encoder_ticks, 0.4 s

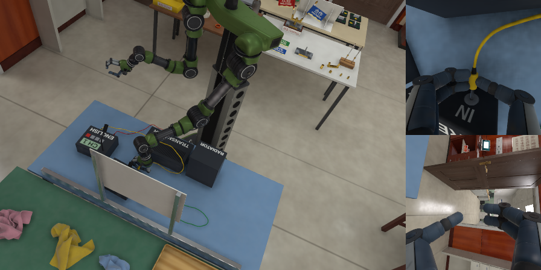R joints 26 -10 125 0 -80 -1, 528 -434 286, 87 -41 -26, 24 -11 96, 32, tips 0 -25 129, 12 24 131, -12 24 131. L joints -7 26 55 -18 -90 -55, 619 155 30, 19 -29 -94, -41 85 -34, 7, tips 0 12 129, 12 -13 131, -12 -12 130. Torso joints 738. Base. Camera 1063 1008 1631, -45 -43 -78, -81 57 16
2341,1932,3472,2053,1136,2042,32,0,-25,129,12,24,131,-12,24,131,1973,2340,2672,1845,1023,1425,7,0,12,129,12,-13,131,-12,-12,130,738,0,0,2048

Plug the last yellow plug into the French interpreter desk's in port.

2339,1933,3471,2052,1136,2043,32,0,-25,129,12,23,130,-12,23,131,1986,2380,2607,1842,1051,1421,0,0,3,124,12,-3,126,-12,-1,124,738,0,0,2048
